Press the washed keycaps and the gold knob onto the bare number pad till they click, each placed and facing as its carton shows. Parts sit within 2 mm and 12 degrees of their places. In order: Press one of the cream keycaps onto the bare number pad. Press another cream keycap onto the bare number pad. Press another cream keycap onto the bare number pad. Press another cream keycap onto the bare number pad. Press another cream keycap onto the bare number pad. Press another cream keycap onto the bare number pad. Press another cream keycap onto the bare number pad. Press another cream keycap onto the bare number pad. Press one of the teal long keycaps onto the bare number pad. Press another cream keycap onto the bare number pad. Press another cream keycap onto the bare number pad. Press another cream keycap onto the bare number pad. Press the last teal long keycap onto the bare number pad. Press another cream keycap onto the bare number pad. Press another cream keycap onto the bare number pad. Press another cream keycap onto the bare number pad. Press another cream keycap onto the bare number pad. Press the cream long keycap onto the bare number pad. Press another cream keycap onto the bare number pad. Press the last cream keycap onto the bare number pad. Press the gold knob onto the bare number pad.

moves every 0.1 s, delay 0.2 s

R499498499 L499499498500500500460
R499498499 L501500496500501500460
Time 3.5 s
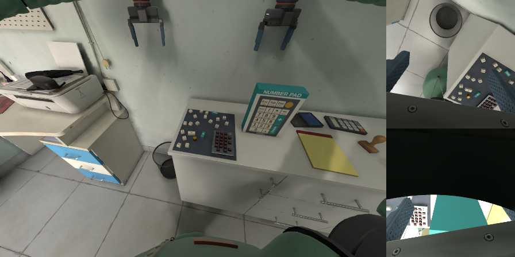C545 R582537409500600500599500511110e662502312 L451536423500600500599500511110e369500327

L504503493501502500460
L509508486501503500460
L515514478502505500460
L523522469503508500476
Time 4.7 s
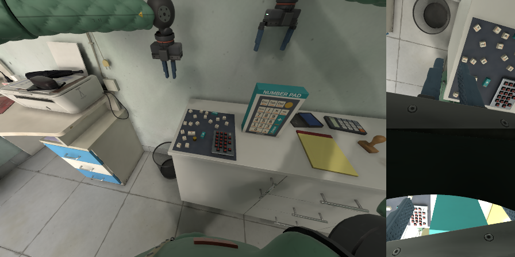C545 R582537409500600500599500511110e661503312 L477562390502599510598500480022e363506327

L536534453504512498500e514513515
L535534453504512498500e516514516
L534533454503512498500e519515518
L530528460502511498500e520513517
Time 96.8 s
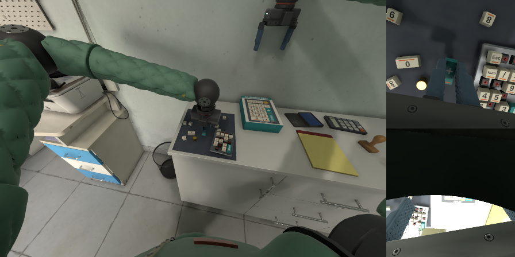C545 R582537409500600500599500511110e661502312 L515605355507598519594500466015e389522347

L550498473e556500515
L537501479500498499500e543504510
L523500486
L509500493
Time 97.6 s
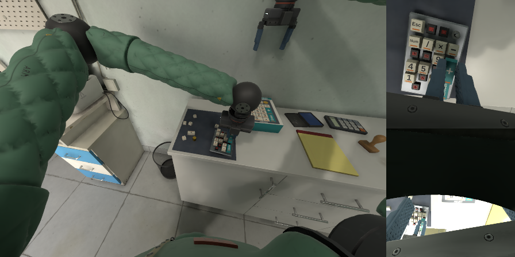C545 R581537409500600500599500511110e660502312 L540603341506598520595500470015e417518354

L499509500
L499509499
L499505499
hold
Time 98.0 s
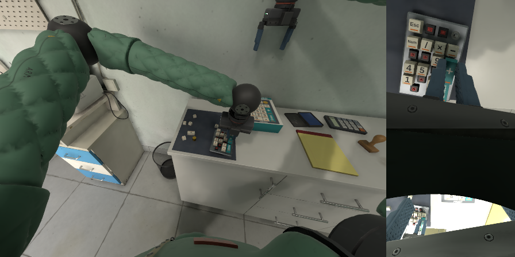C545 R582537409500600500599500511110e660502312 L541605342506598519595500470015e417519354

L499500499501500500510
L499499499501500500505
hold
hold
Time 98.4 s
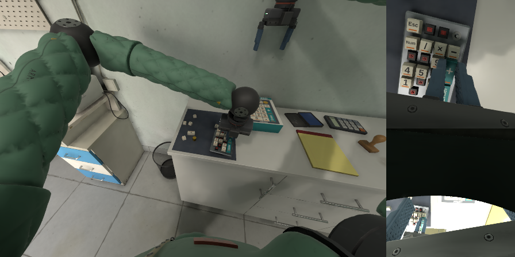C545 R581537409500600500599500511110e660502312 L541606342506598520595500470015e418520354

hold
L500496499
L500493499500500500488
L499493499
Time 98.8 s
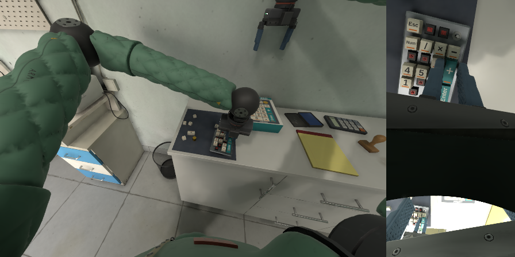C545 R581537409500600500599500511110e660502312 L540606342506598520595500470020e418520354

L499497499
L499503499
L500509499
L499511499
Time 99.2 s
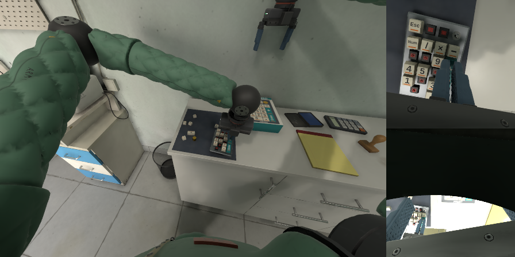C545 R581537409500600500599500511110e660502312 L540605342506598520595500470005e417519354

L499512499
L499513499
hold
hold
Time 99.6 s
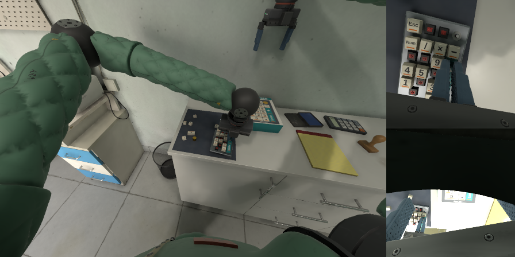C545 R582537409500600500599500511110e661502313 L541607342507598521595500470005e418521355

hold
L499503499
L499493500499500500517
L500489505500499500500
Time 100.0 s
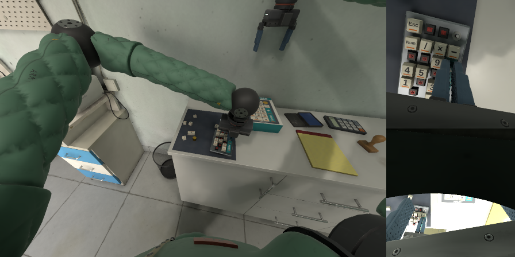C545 R582537409500600500599500511110e661502313 L541607342506598521595500470005e418521355

L500487512500498500500
L500491523500496500500
L501496535500494500500
L502499547500492500500e501506502
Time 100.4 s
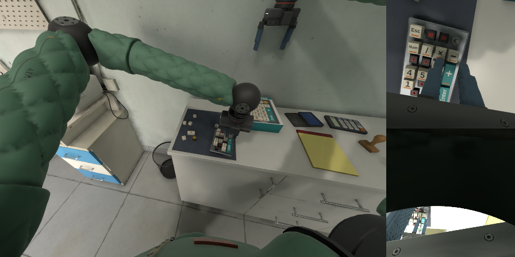C545 R581537409500600500599500511110e660502312 L541603345506598520596500471022e416519354

L502499553500491500500
L502498556501491500500
L502499555501491500500
L502502550501492499500
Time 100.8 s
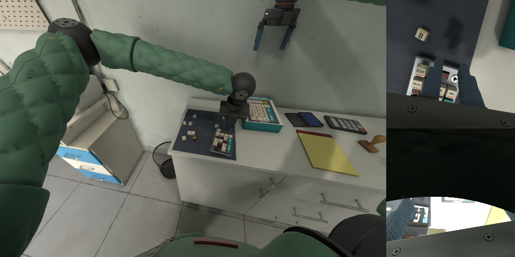C545 R581537409500600500599500511110e660502312 L541603362503598520598500481022e417520354

L501506543501493499500
L500509531501495500500
L500510519501497500500
L500506508501498500500
